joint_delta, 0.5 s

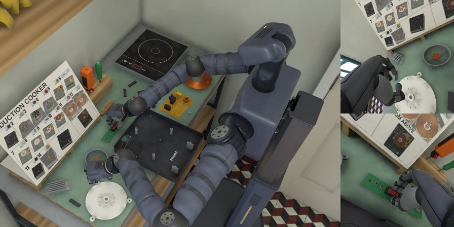R joints 63 -5 -90 64 28 -71 80, 584 121 858, 0 -1 -100, 100 0 0, 13, tips 15 32 124, 23 60 125, 6 61 125, -10 40 60, -21 40 54. L joints 51 89 -70 122 43 -57 69, 453 420 964, -1 0 -100, -95 -32 0, 13, tips 17 -27 106, 18 -67 108, 6 -43 74, -10 -40 66, -21 -39 60. Torso joints 757. Base. Camera -16 934 2253, 24 -57 -79, -87 -48 8

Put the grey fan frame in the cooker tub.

R549610533663542429486487t501520493i499490496m499490495r500502497l500501497 L501499501502501496499500i500500500m500500500r500500500l500500500 T499 B500500500
